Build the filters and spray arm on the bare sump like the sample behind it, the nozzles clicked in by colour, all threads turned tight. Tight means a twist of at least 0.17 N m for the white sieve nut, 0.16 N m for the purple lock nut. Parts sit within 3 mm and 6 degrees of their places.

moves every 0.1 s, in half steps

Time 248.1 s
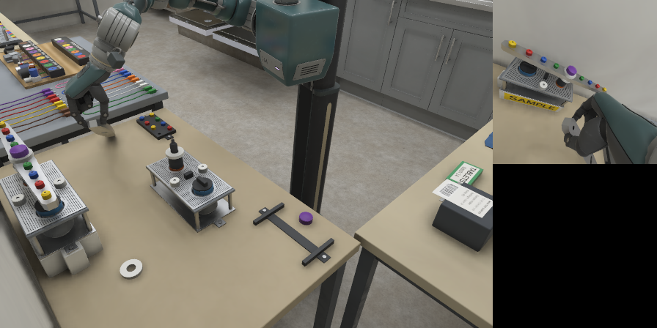C537 R408608435501600501406501465013t516527624i515564625m507545562r490543556l478542551e436553528

R517554463e510528461
R515556468e510530461
R515556470
R513560472e504554469
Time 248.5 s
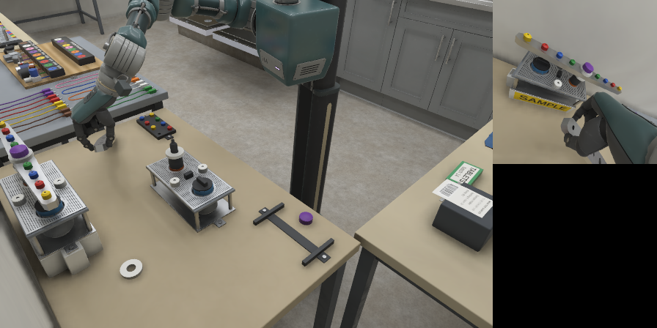C537 R411620428501600501406501465013t516527624i515564625m507545562r490543556l478542551e438559520

R512560473e500570472
R511562476e500578477
R512562480498500501500e501578482
R511562481e505578481
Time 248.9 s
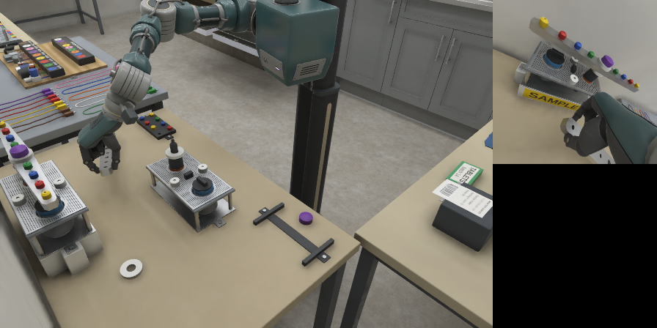C537 R413633423501600501406501466013t516527624i515564625m507545562r490543556l478542551e438573515

R510562484
R507562487
R507560489e513578490
R505548493e511574491
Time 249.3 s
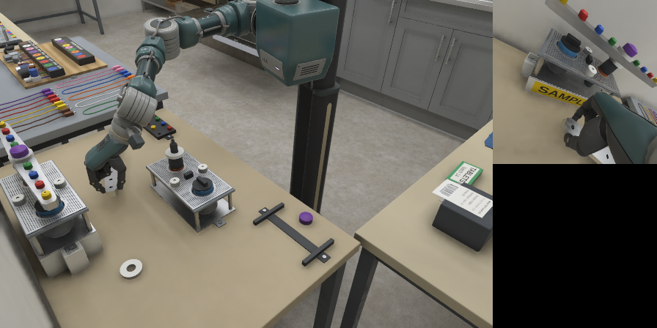C537 R414646420500600501406500465013t516527624i515564625m507545562r490543556l478542551e440587512

R503538498
R503522498
R504522499
R502520499
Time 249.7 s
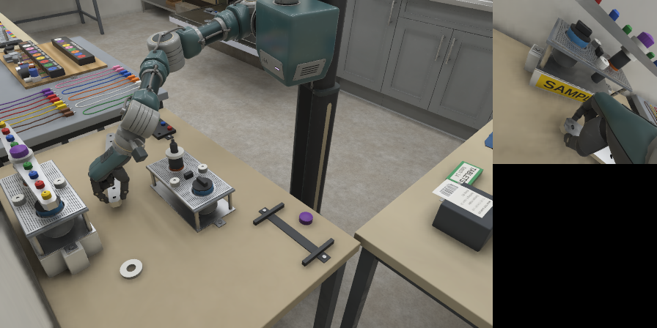C537 R415652419500600501406501466013t516527624i515564625m507545562r490543556l478542551e441593511

R502522499
R503522500
R503520500
R503510500
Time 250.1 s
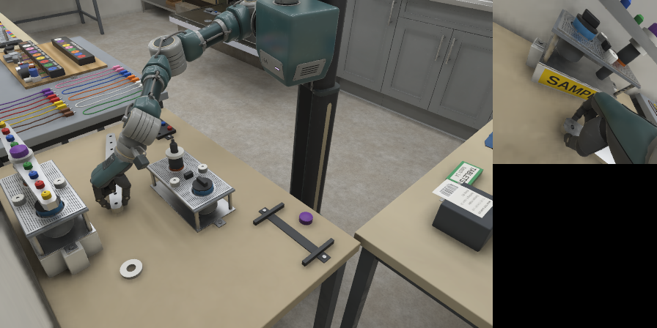C537 R415657419500600501406501466013t516527624i515564625m507545562r490543556l478542551e442596511

Rt500514496
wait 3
R501500502
R500502503
R498502504
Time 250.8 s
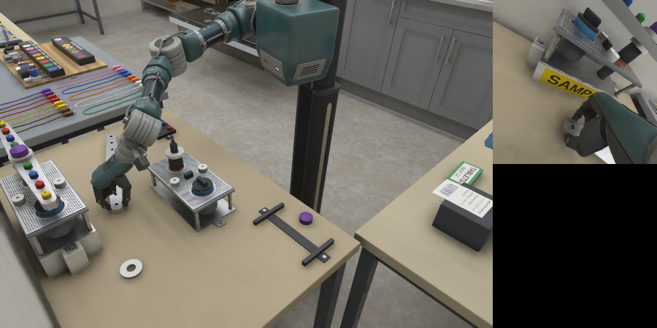C537 R415657419500600500406500466013t516527624i515564625m507545562r490543556l478542551e442596511

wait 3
Rt500511497i502489497
Rt500504499i501496499
Rt500499500i500501500
Rt500499500
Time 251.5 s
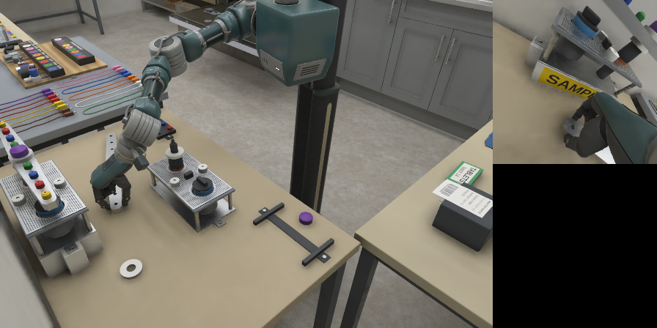C537 R414658419500600500406500466015t516525624i516566626m507545562r490543556l478542551e442596511

Rt500498500i500502500
Rt500498500i500502500
Rt500494500i500507500m500499502r500499501l500499501
Rt500493500i500510500m500499506r500499502l500499504
Rt500495500i500507500m500498507r500498506l500499503
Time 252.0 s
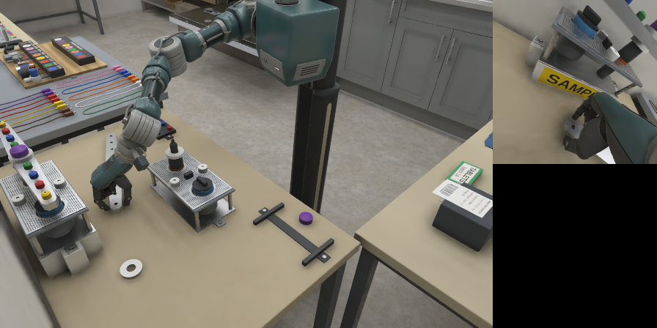C537 R414658419500600501406500466023t516520624i515572626m507544564r490542557l478541552e442596511

Rm500499507r500499504l501499506
Rt499500500m500500506l501499504
Rr500498503l501499504
Rm500501503r500498503l500500502
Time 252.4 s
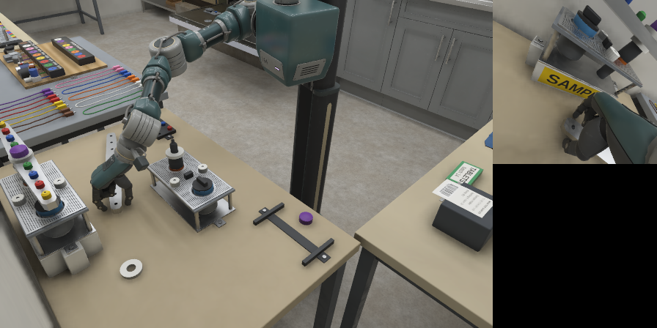C537 R414658419500600500406500466026t515518624i515575626m507543573r490540561l479539558e442596511

Rr500499503
Rl500500501
R503494500r500501501
R503476500r500501501
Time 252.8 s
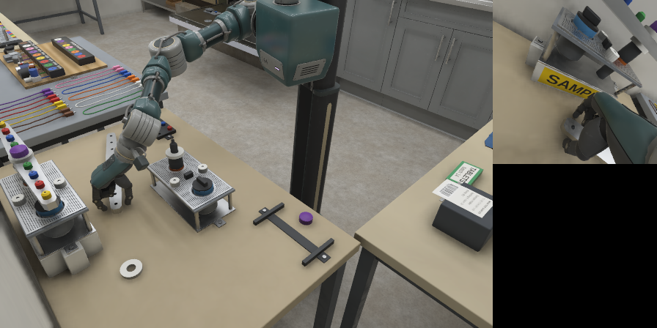C537 R414657419500600501406501466026t515518624i515575626m506544574r490540565l478539559e442596511

R502454503500498500500r500501501
R507426509500496500500r500500501
R516410520500492500500r500500501e473448527
R533418545500490500500e462454546
